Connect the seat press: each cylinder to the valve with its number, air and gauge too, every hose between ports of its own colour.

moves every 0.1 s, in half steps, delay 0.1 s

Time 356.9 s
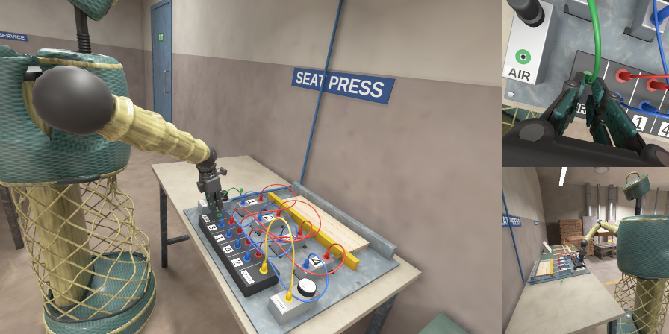C522 R475636466522597514553500415014e422524360

R498518500
R500514500
R500510502
R500508502
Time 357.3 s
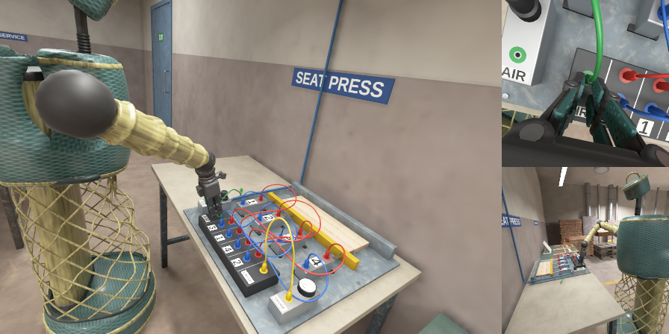C522 R475640466522596515553501415014e423525360

hold
hold
R498514502
R498522502
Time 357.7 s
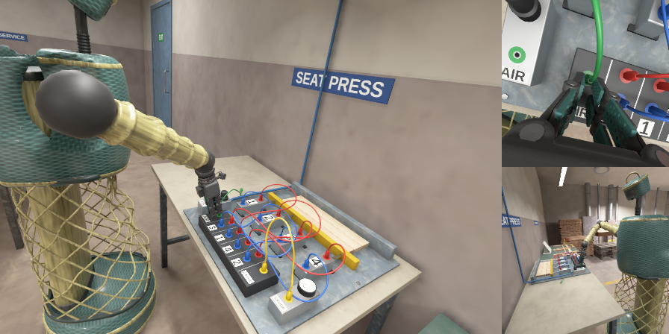C522 R475640466523596515553501415014e423525360

R498524500
R498524500
R498528500
R498532498497500506500
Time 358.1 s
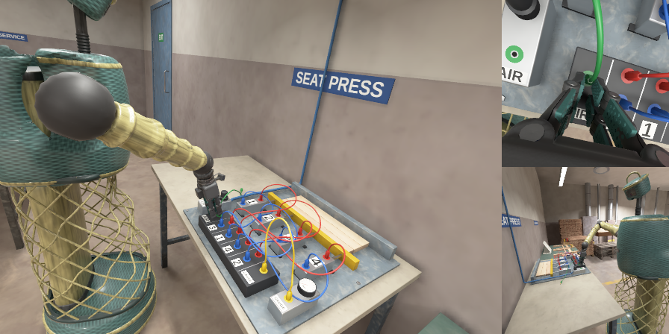C522 R475642466525596516553500415014e423526360

hold
hold
R498516500
R500508500
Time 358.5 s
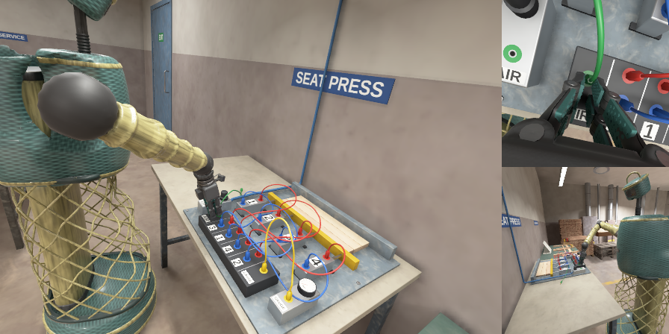C522 R475643466525596515553500415014e424526360

R500500502
R500494502
R500492502
hold
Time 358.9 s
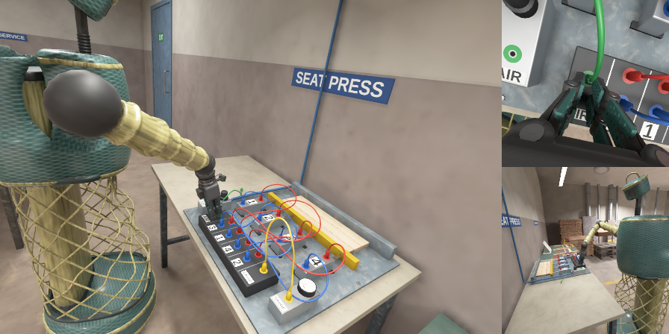C522 R475643466522596514553501415014e425525361

hold
hold
R498498502500500500500
hold
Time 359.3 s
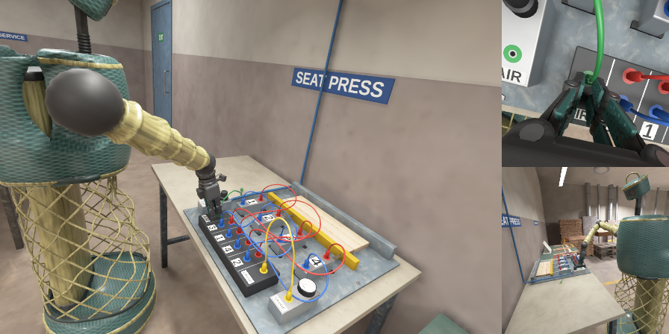C522 R475642466522597514553501415014e425524362

hold
hold
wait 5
R500498502500500500510
hold
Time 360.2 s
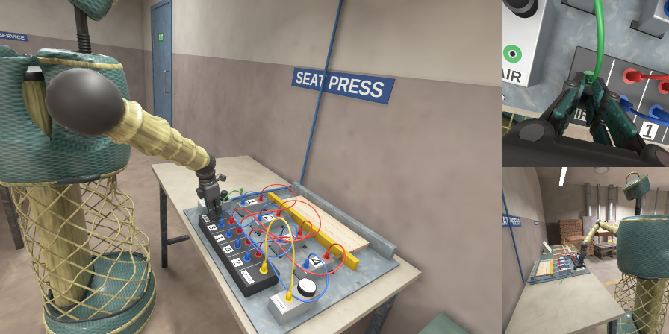C522 R475642466522597514553500415014e425524362

hold
hold
R498490500
R498460500500500498500
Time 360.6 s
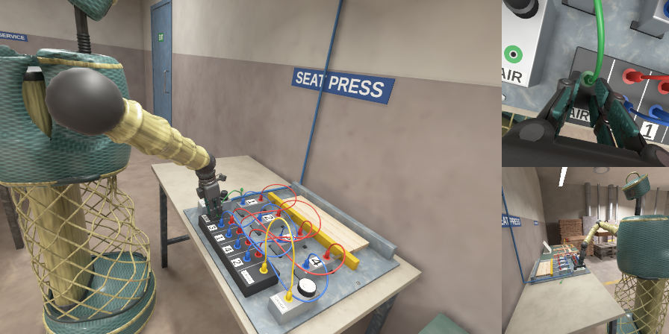C522 R475642466522597514553501415024e425524362

R498430500500500498518
R498408500e455494475
R500396502e455496475
R500392502e459492480
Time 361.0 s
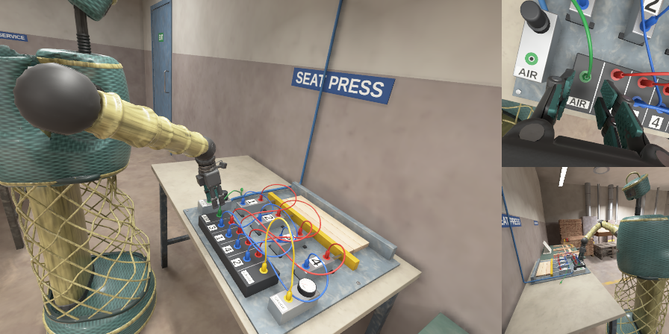C522 R475625466523596515553500415042e418523357

R500392502500498502500e466492485
R499390504497494504500e476510484
R501392506497488504500e489518492
R506394513497482504500e502496502
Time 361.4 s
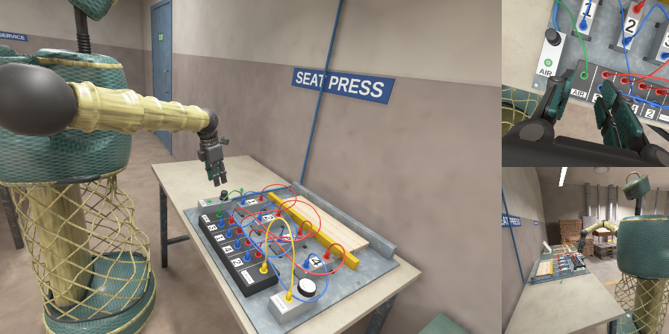C522 R475601466521597515556500417042e410524352

R511398524495480505500e521466519
R516406541493476507500e539432538
R524418558495474507500e548410556
R531436577495474505500e560398574
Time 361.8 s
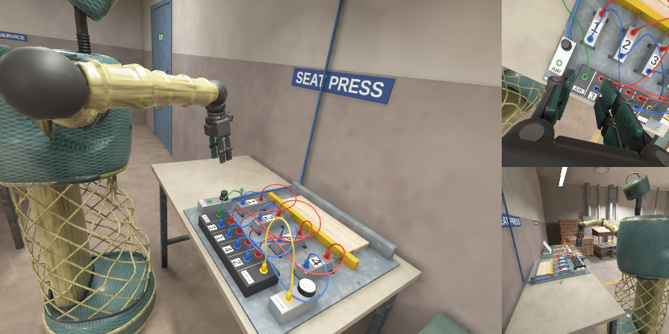C522 R478580472515598514569500427042e413518356

R535462588493472505500e570404587
R539488593493472505500
R542506597495472505500
R541522595493472503500
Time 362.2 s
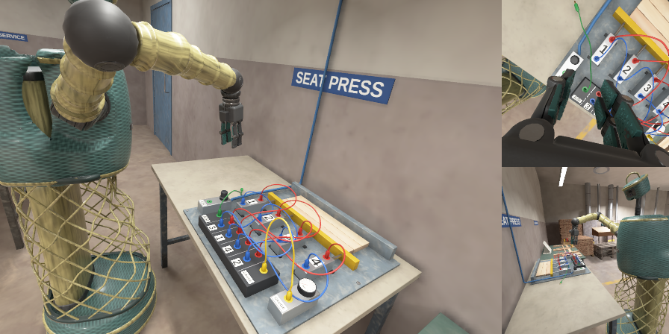C522 R486573492508599511582500443042e428497375

R539534593493470503500e580474603
R537544590493470503500e578492601
R537552588493472503500e571492606
R534562582494472501500e563492606
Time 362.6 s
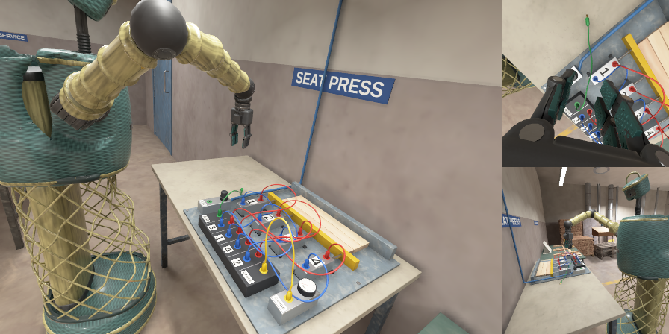C522 R494581512502600507593501463042e445489399

R531568575494472501500e560506598
R527578567494474501500e560524590
R526586558494476499500e554534583
R521594550494478499500e550542574
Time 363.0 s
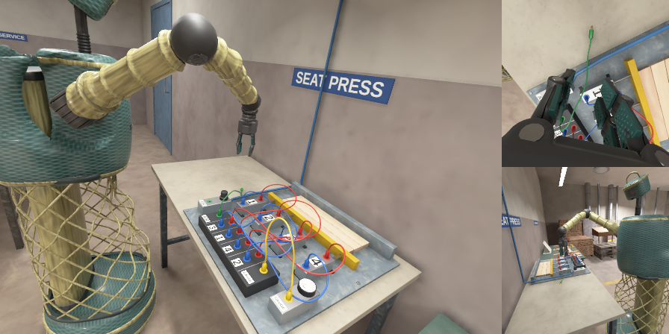C522 R500597528499600501599501483042e459490422

R514598541494480499500e545546567
R511602532496484497500e538548556
R509606524498488498500e535552550
R506608517e532556541
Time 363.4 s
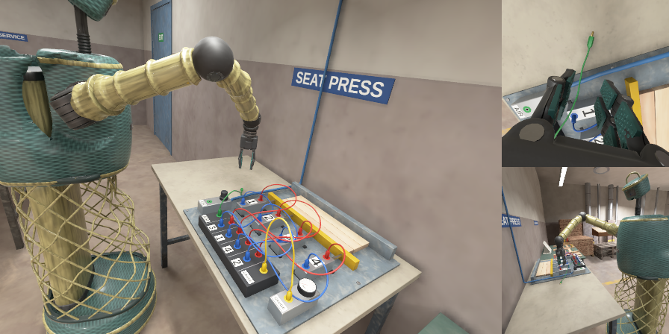C522 R504618537499600497600500497042e469500438

R502602510e527552534
R499584506e520544527
R500558502e514534516
R500530500e507518507
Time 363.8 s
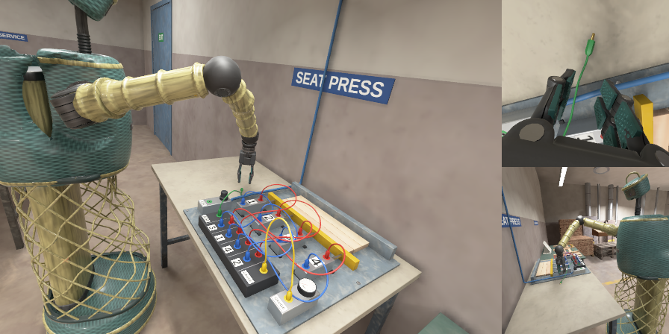C522 R504639540499600497600501498042e475511446

hold
hold
R497514506502498500486
R496532514504498501500
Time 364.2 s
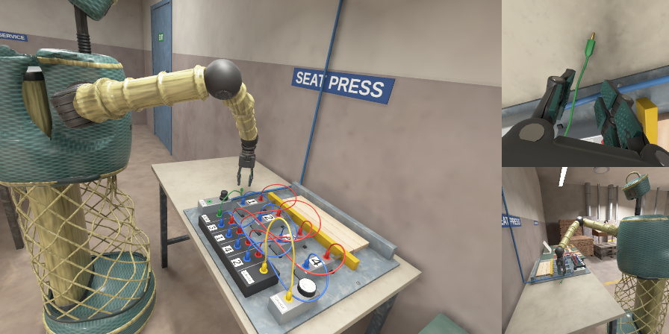C522 R504641540500600498600500499042e476513447

R495546519506500501500
R497550522508500499500e511536510
R495548521506498499500e511538510
R495540519504498501500e510530518
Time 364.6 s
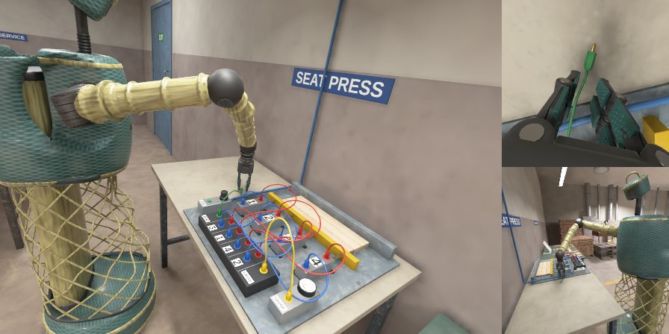C522 R503651544499600502600501499028e478519450

R495530518504500501500e507520519
R496522516e506516517
R496516512e504512513
R499512508e503510508
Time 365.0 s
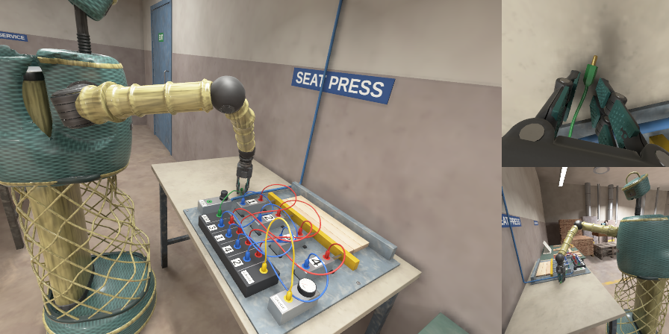C522 R502658548499600504600501500028e480524454

R499506504
hold
hold
R500502502500500500472
hold
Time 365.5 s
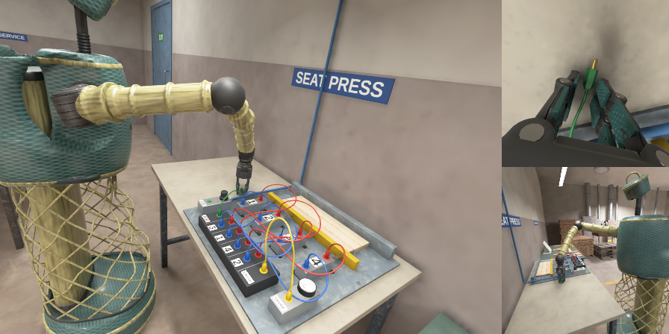C522 R502659548499600504600501500028e480525455

hold
hold
hold
hold
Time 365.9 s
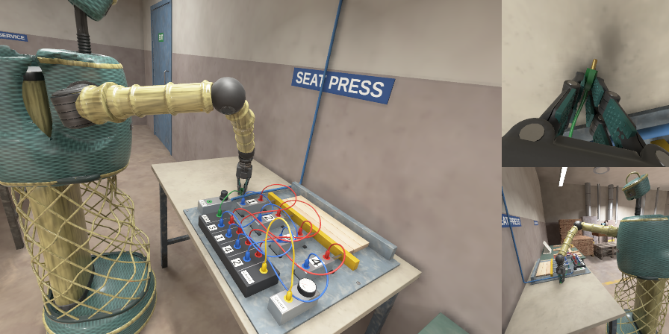C522 R502659549499600504600501500014e480525455

R500488500
R498468498
R497444495
R495430495e488462474
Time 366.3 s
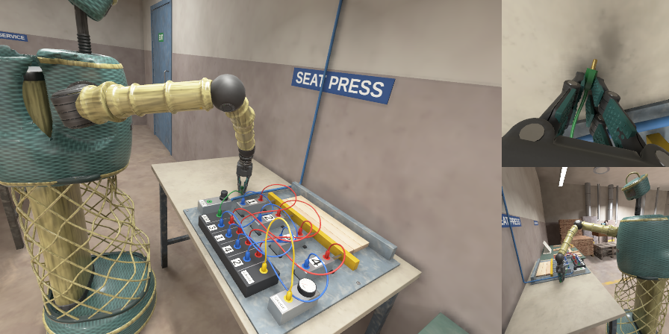C522 R502654548500600504600500500014e480523454

R496432497e487464476
R496448497498498502500e490472486
R498466498e493480491
R498486498e497490495
